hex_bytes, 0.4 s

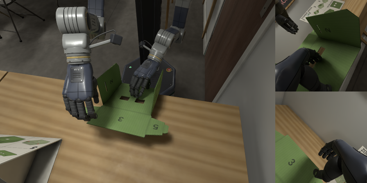R -159 409 221, 0 99 -14, 0 -14 -99, 40, tips 15 19 125, 21 74 125, 4 75 126, -12 75 122, -28 77 109. L -28 579 392, -11 89 -44, 67 39 63, 78, tips 15 0 124, 21 -94 125, 4 -93 125, -12 -95 121, -27 -94 108. Base. Camera 601, -6 83 55, 100 7 0

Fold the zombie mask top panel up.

7FF7C39F380080080095080080080080080080080080080080080080080080080080580F7E59497457F41EC8008008008008008007F57F47FA800800800800800800800800800
